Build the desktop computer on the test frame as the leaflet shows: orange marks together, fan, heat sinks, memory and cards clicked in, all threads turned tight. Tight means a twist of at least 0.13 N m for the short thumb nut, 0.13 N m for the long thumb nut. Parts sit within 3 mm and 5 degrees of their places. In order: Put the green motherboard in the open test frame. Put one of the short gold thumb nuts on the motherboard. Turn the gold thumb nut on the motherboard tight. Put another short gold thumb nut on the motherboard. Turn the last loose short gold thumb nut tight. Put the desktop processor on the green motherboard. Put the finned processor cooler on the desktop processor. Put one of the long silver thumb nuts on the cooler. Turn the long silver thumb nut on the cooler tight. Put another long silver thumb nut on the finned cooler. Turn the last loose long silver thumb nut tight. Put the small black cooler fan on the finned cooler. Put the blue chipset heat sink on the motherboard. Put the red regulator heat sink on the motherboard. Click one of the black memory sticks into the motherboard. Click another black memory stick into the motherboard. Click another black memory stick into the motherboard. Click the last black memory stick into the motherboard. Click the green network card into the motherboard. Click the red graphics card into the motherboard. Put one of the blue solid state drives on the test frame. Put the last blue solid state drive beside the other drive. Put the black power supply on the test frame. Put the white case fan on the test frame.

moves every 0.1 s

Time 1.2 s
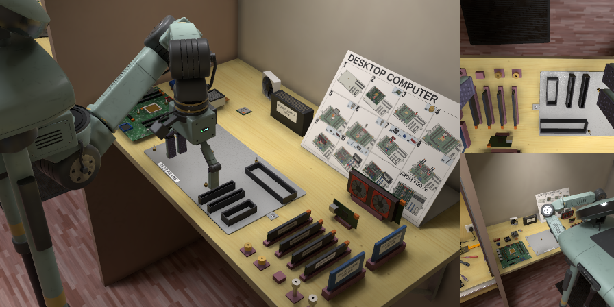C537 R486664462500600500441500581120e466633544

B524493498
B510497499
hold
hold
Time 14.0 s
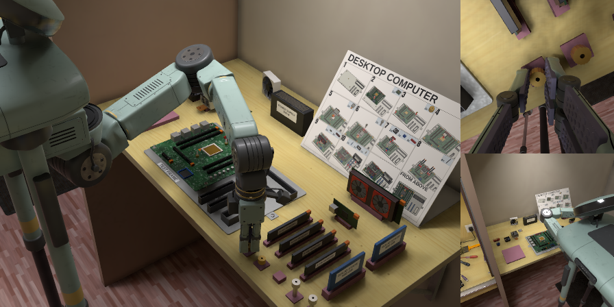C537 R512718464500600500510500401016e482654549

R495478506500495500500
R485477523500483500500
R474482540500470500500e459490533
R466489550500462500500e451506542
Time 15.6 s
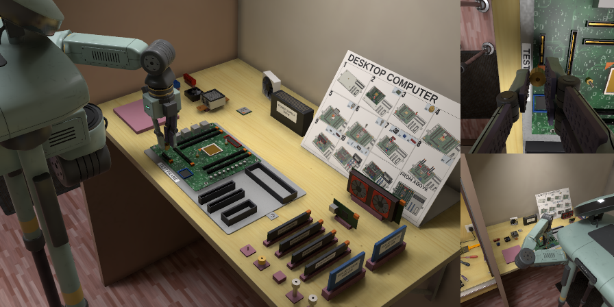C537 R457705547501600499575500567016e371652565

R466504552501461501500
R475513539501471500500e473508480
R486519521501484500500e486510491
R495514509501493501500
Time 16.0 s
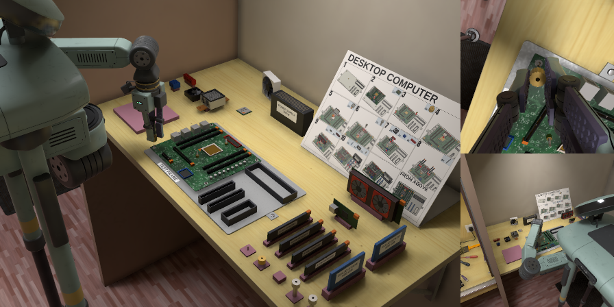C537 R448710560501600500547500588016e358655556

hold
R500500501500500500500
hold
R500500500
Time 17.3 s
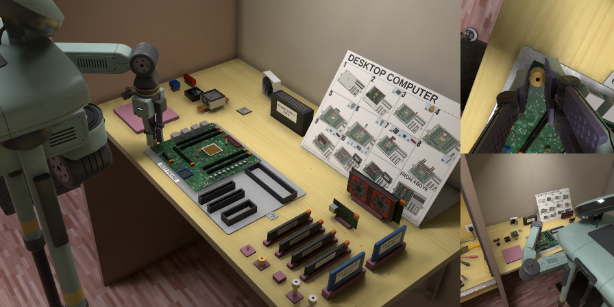C537 R448715561501600500545500589016e357656556

hold
hold
R500501500500525500505
R500501500500550500500
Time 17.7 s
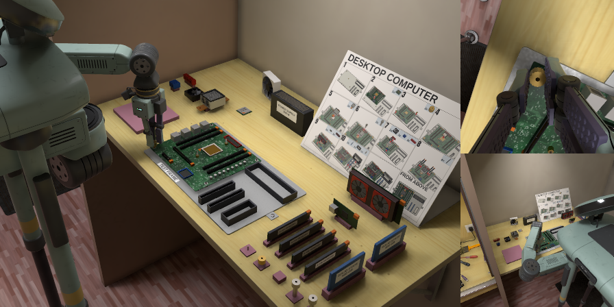C537 R447715561500600500556500583016e357658557

R500500501500561500500e503527510
R501500501500560500500
R501500501500561500500e502511505
R501500501500560500500e502505503
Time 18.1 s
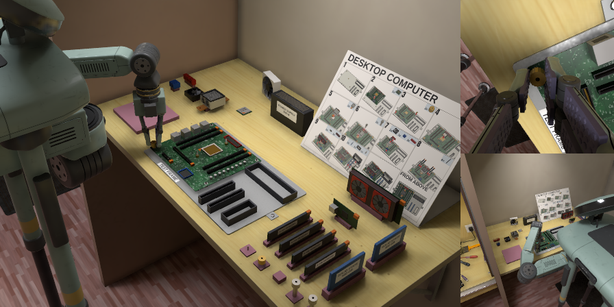C537 R448715561500600499600500508016e358666560

R501500500500561500500e501499501
R501500500500560500500e501500501
R501500500500560500500e501500501
R501500500500561500500e501500501
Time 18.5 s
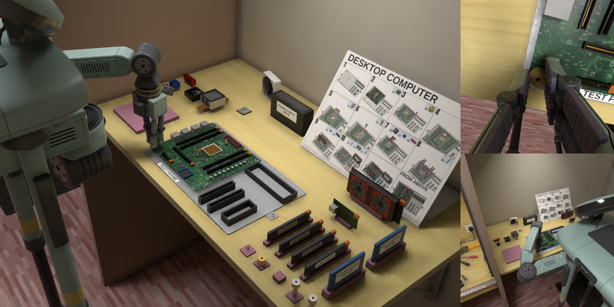C537 R448715561499600500568500427016e359667561

R501500500500561500500e500498500
R501500500500561500500e500498500
R501500500500561500500e501502501
R501500500500560500500e500499500
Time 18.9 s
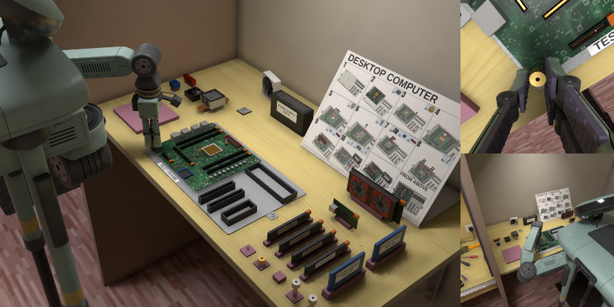C537 R448715561499600500486500401016e359667561

R501500500500561500500
R501500500500560500500e499498499
R501500500500560500500e498499499
R500500500500560500500e499500499
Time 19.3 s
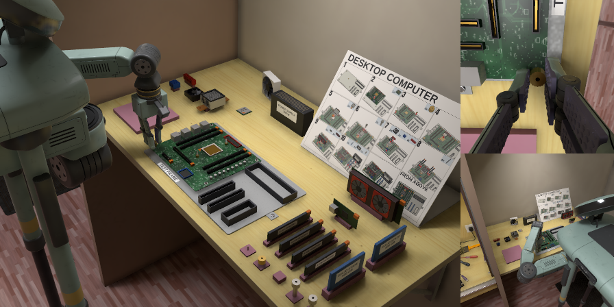C537 R448715561500600501414500450016e359667561

R500500500500561500500e500504500
R500500500500561500500e499504500
R500500500500560500500e499500499
R500500500500560500500e499503500
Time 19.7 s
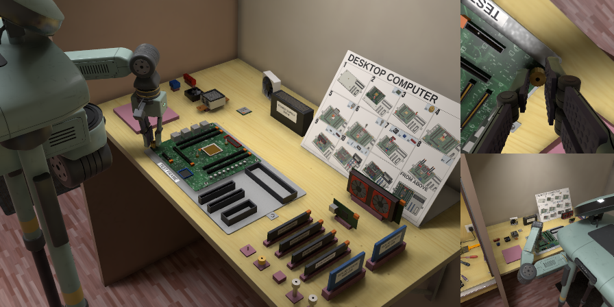C537 R448715561500600501407500537016e358668561

R500500500500560500500e499500499
R500500500500555500510e501501500
R500500500500535500507
R501501500500513500500
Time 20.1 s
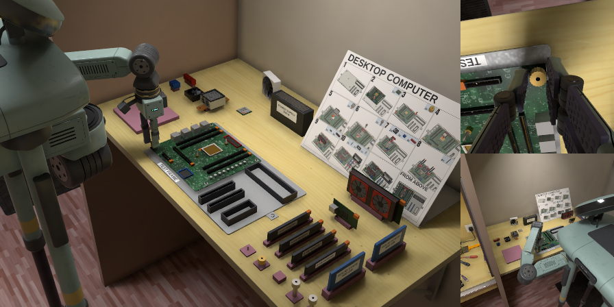C537 R448715561501600500456500590023e358669561

R500501500
R500500500500496500500
R500499501500475500500
R500500501500452500500
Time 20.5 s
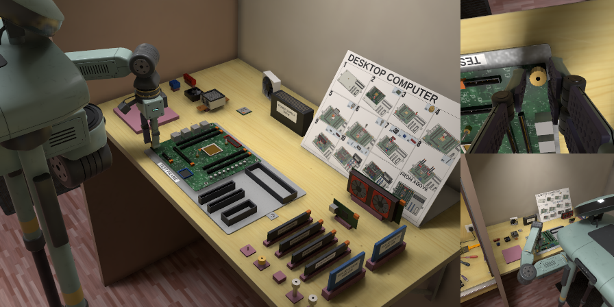C537 R448715561501600500446500584023e358668561

R500500500500441500500e497474492
R500500500500439500500
R500500500500440500500
R500500500500440500500
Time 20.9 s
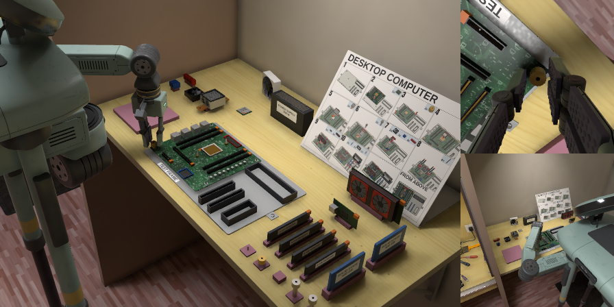C537 R448715561500600501401500511023e358657557

R500500500500440500500e501473490
R500500500500440499500e500482492
R500499500500439499500e499491495
R500500500500440500500e500501501
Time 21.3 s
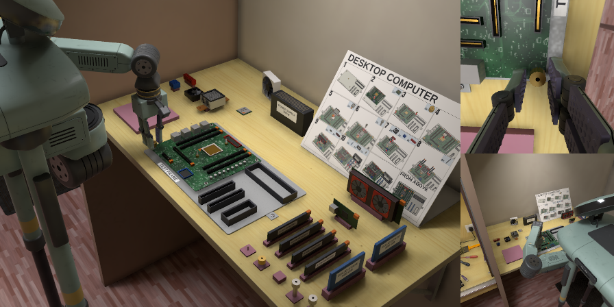C537 R448715561500600501429500429023e358649554

R500500500500440500500e501501501
R500500500500439500500e500503502
R499500500500439500500e500497499
R500500500500440500500e500500500
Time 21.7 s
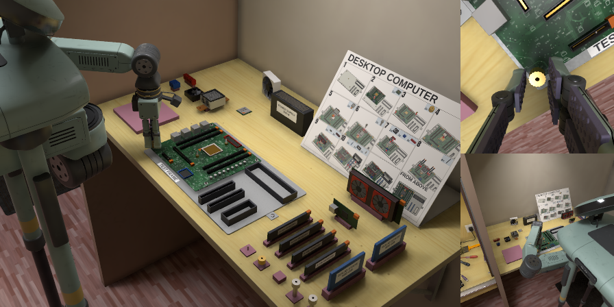C537 R448715561499600500511500401023e358649555

R500500500500439500500e500502500
R500500500500440500500e500501500
R500500500500439500500e499503501
R500500500500440500500e499498499
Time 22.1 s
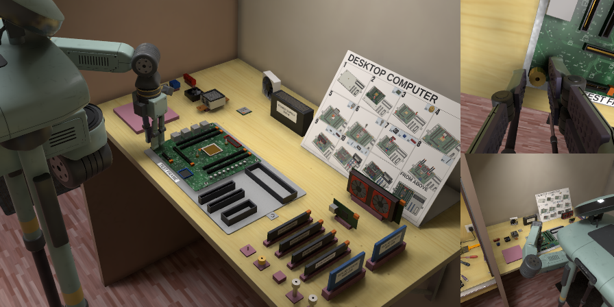C537 R448715561499600499585500447023e358650555

R500500500500440500500e499499499
R500500500500439500500e499498498
R500500500500439500500e499503500
R500500500500440500500e499501499
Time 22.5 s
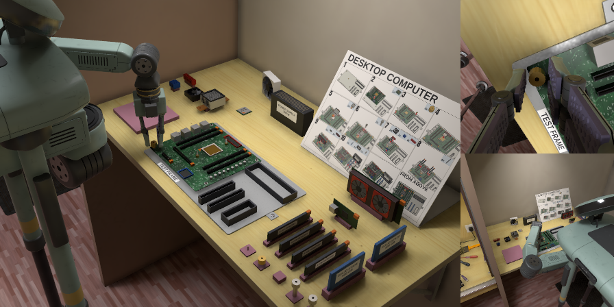C537 R448715561500600499595500532023e358650554

R501500500500439500500e498501500
R500500500500445500488
R500500500500464500500
hold
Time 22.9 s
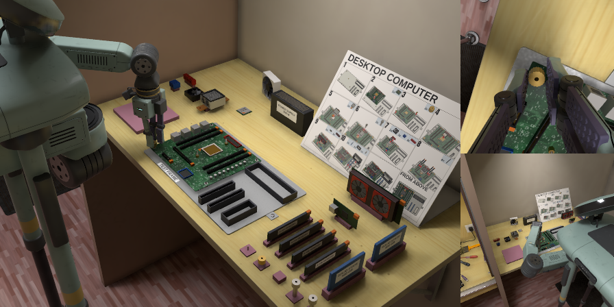C537 R448715561500600499547500588017e358647553

R501500501500498499500
hold
hold
R501500500500505500500
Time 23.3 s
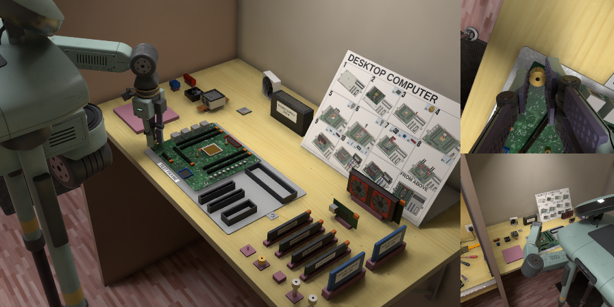C537 R448715561501600499545500589016e358647552

R501500500500525500500e499515507
R501500500500548500500
R501500500500559500500
R501500500500561499500
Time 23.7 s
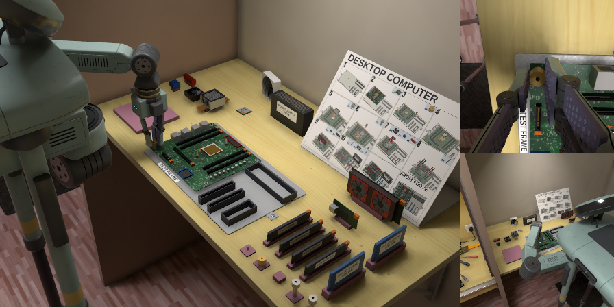C537 R448715561500600499586501551016e358654556

R501500500500562499500
R501500500500562499500e504530511
R501500500500561500500
R501500500500562500500e501512505
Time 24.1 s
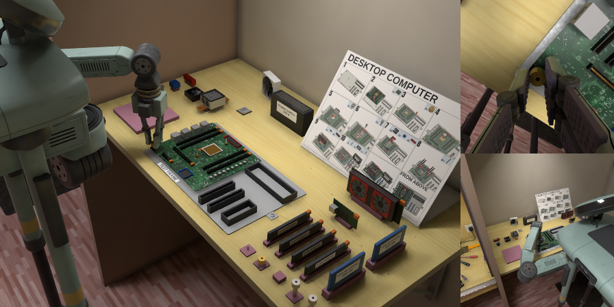C537 R448715561499600499593501463016e359666560

R501500500500561499500e501504501
R501500500500561499500e501505501
R501500500500561500500e500502501
R501500500500560500500e500499500
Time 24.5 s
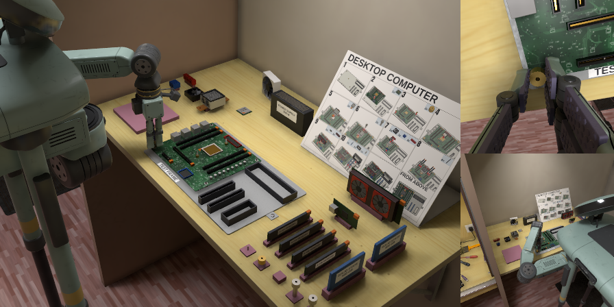C537 R448715561499600500529501404016e359667561

R500500500500560500500e500498499
R500500500500562500500e501505501
R500500500500560500500e500499499
R500500500500560500500e500502500
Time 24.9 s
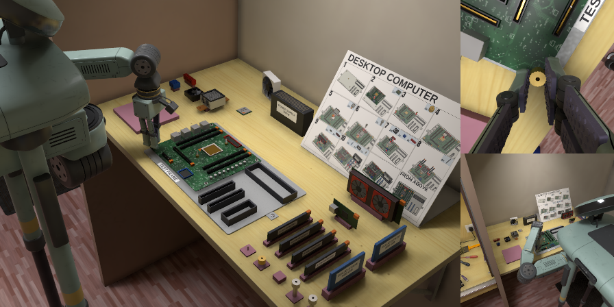C537 R448715561500600501443500418016e359667561

R500500500500560500500e499499499
R500500500500560500500e500502500
R500500500500560500500e500502500
R500500500500560500500e500499499
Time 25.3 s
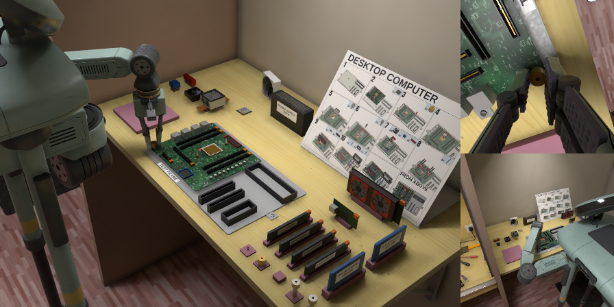C537 R448715561500600501402500482016e358668561

R500500500500560500500e501505501
R500500500500561500500e499499499
R500500500501560500500
R500500500501555500510
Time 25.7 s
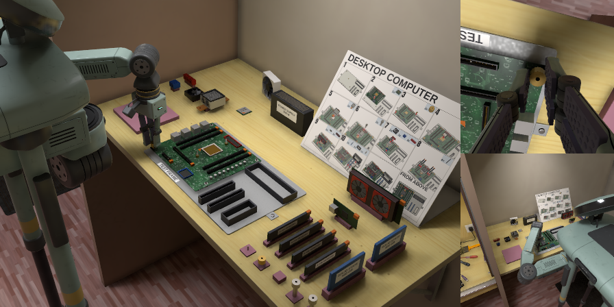C537 R448715561501600501432500574016e358669561

R500500501500535500507
hold
R500500500500502500500
hold
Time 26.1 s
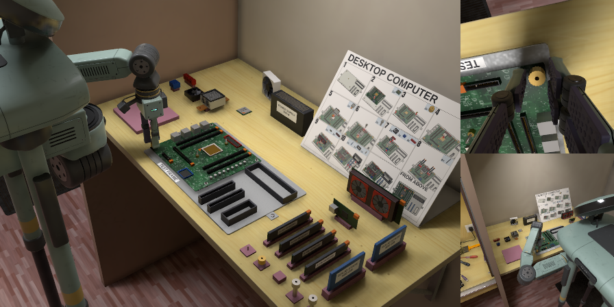C537 R448715561501600500458500591023e359673562

hold
R500500500500475500500e499488497
R500500500500450500500
R500500500500440500500
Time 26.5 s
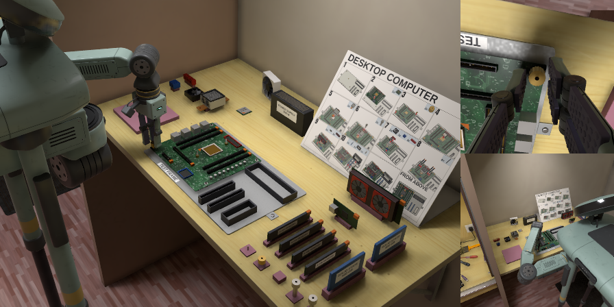C537 R448715561501600501422500563023e358668561

R500500500500440500500e498473492
R500500500500439500500
R500499500500441499500
R500499500500439499500
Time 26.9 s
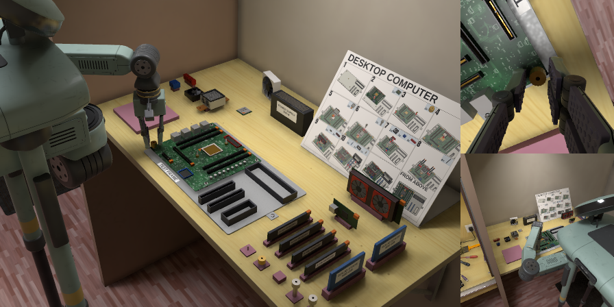C537 R448715561500600501402500478023e358657557

R500500500500439500500
R500500500500439500500e501485495
R500500500500440499500e501491496
R500500500500439499500e500499499
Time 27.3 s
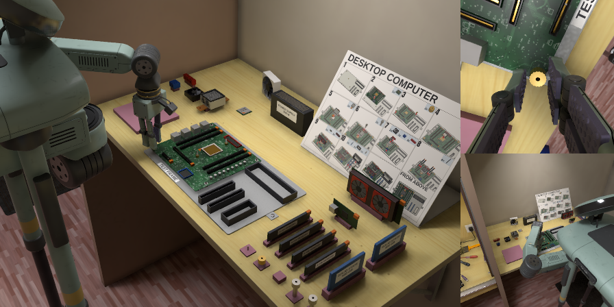C537 R448715561499600501457500410023e358650555

R500500500500439500500e500498500
R500500500500440500500e500503502
R500500500500441500500e500501501
R500500500500440500500e500502501
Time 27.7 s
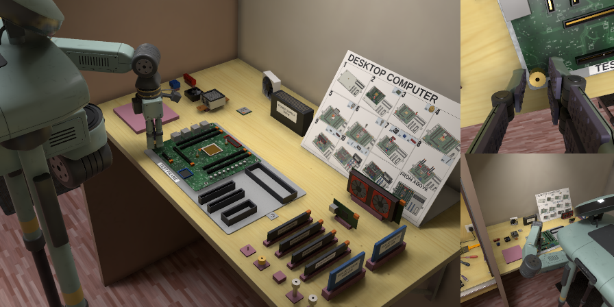C537 R448715561499600500544501410023e358650555

R500500500500440500500e500498499
R500500500500440500500e499499499
R500500500500440500500e498502500
R500500499500440499500e498500498
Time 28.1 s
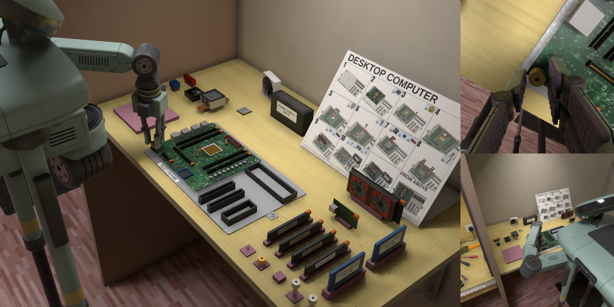C537 R448715561500600499598500478023e358650555

R500500500500440500500e498499498
R500500500500440500500e500497498
R500500500500441500500e499503500
R500500500500439500500e499496498
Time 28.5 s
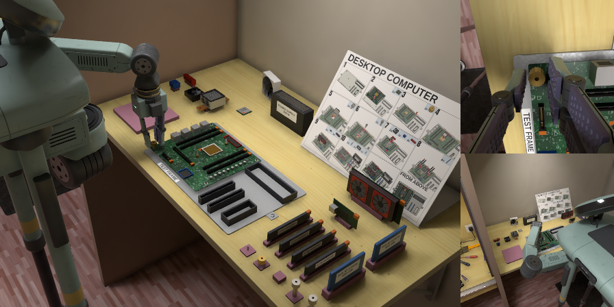C537 R448715561500600499579500562023e358650554

R500500500500444500488
R500500500500464500500
R500500500500487500500
hold
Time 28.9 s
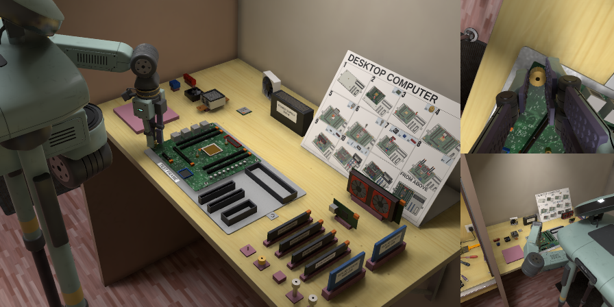C537 R448715561500600500545500589016e358645552

hold
hold
R501500501500504499500
R501500501500525499500
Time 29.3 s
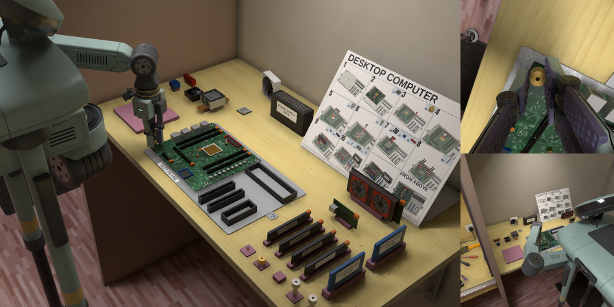C537 R448715561501600499551500586016e358645552

R501500501500548500500e498524511
R501500501500559500500
R501500501500561500500
R501500501500561499500
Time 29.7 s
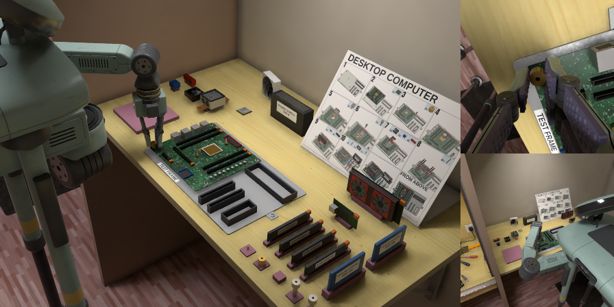C537 R448715561499600499598501520016e358655557

R501500500500562499500e502530511
R501500500500562499500
R501500500500561499500
R501500500500561499500e501510503
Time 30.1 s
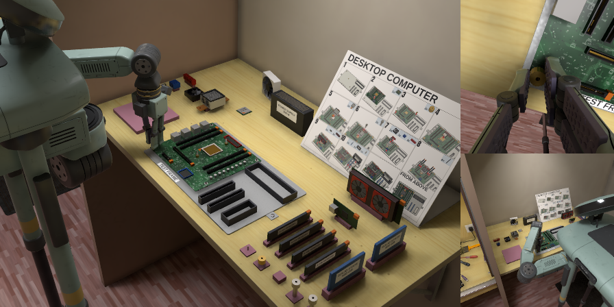C537 R448715561499600499576500435016e359666561

R501500500500561500500e501503502
R501500500500561500500e500498500
R501500500500562500500e499500500
R501500500500562500500e500502501
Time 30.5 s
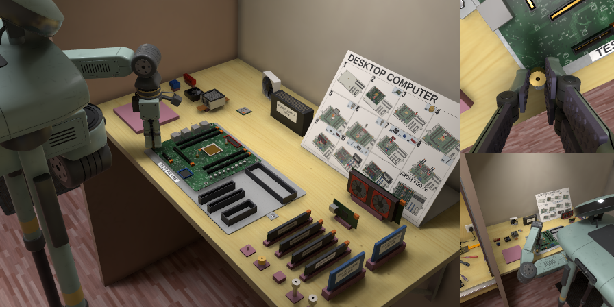C537 R448715561499600500496500400016e359666561

R501500500500561500500e498501500
R500500500500560500500e500506501
R500500500500560500500e499500499
R500500500500561500500
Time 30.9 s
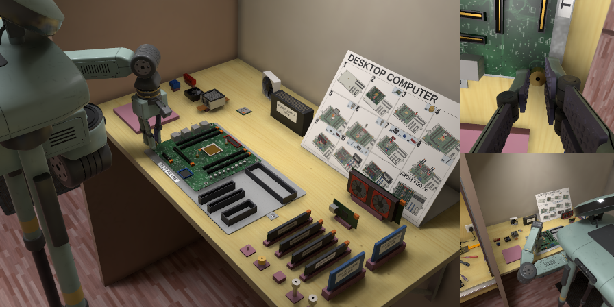C537 R448715561500600501419500441016e359667561

R500500500500560500500e499500499
R500500500500560500500e499501499
R500500500500560500500e499497498
R500500500500559500500e499500499
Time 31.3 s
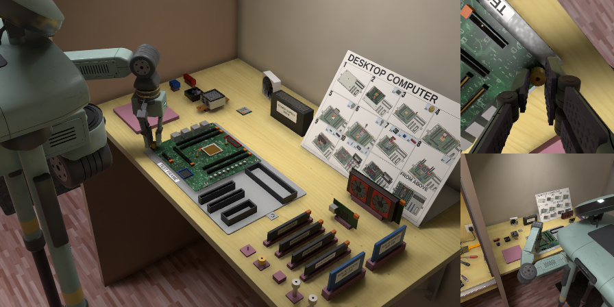C537 R448715561501600501404500526016e358668560

R500500500500560500500e501504501
R500500500500560500500e500501500
R500500500500556500510
R500500501500536500508
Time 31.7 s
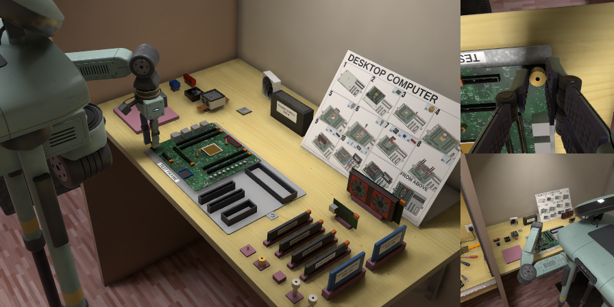C537 R448715561501600500454501589020e358670561

R500500501500513500500
R500500500
R500500499500496500500e499493498
R500500500500475500500e498486496
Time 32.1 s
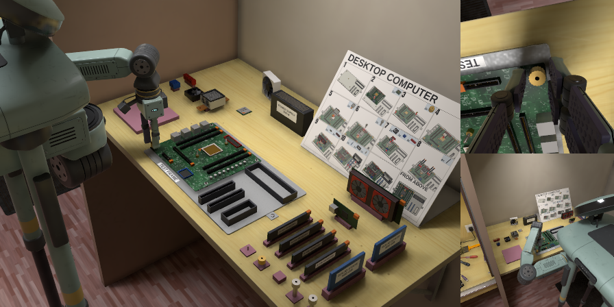C537 R448715561501600500457500590024e358670561

R500500500500452500500
R500500500500442500500
R500500500500439500500
R500500500500439500500
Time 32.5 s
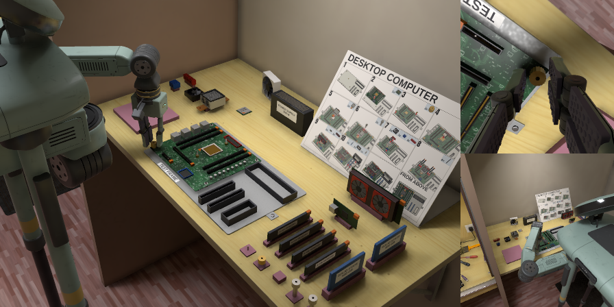C537 R448715561500600501402500522024e358661558

R500500500500441500500e500472490
R500500500500440500500
R500499500500440500500e502478492
R500499500500440499500e499492496
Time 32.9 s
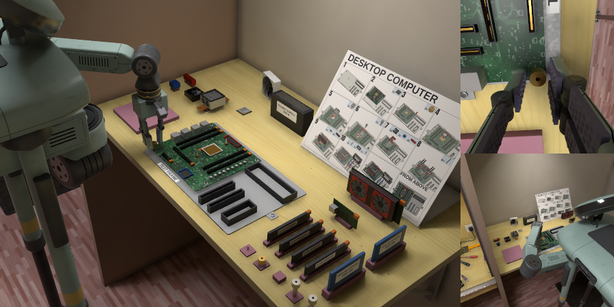C537 R448715561499600501415500447024e358650555

R500500500500439500500e498502501
R500501500500439500500e500500501
R500500500500439500500e500502501
R500500500500440500500e500498499
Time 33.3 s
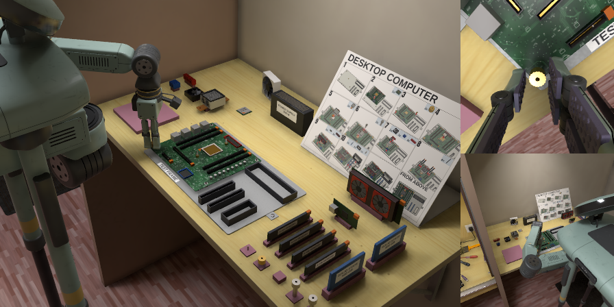C537 R448715561499600500501500400024e358650555

R500500500500440500500e499501500
R500500500500440500500e500499499
R500500500500440500500e499503501
R500500500500440500500e500498499
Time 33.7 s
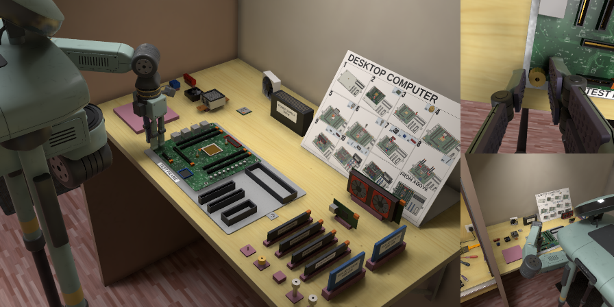C537 R448715561499600499578500438024e358650555

R500500500500440500500e499499499
R500500499500439500500e499501499
R500500500500439500500e499501499
R500500500500440500500e499504501
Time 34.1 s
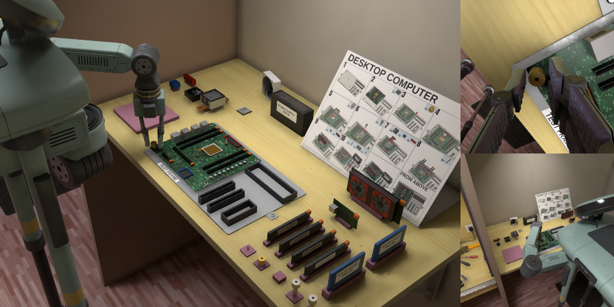C537 R448715561500600499597500523024e358650554

R500500500500441500500e499498499
R500500500500440500500e500494497
R500500500500444500487e500496498
R500500500500464500500
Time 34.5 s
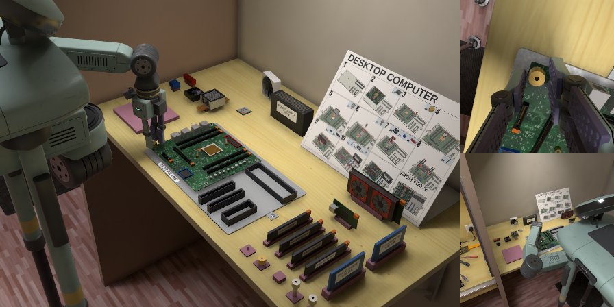C537 R448715561501600500556500583024e358649554

R500500500500486500500
hold
hold
hold
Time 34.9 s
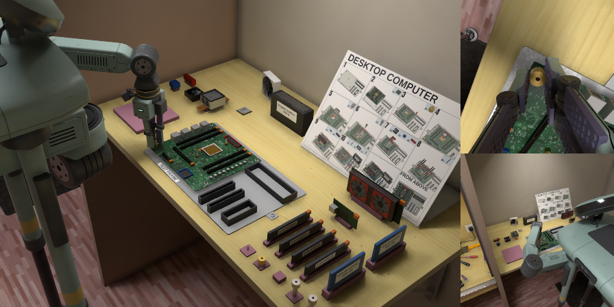C537 R448716561500600500545500589016e358648553

hold
hold
R501500501500525500500
R501500501500550500500e498526511
R501500501500559499500
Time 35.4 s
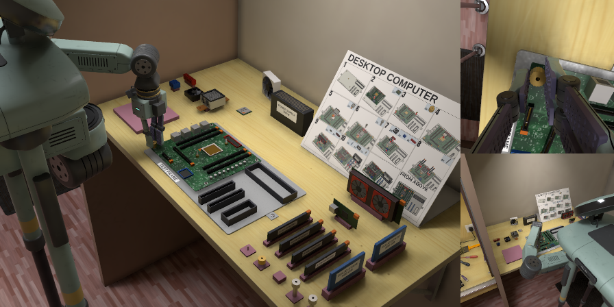C537 R448716561500600499573501569016e357653555

R501500501500562499500
R501500501500562499500
R501500500500561500500
R501500500500562500500e504526510
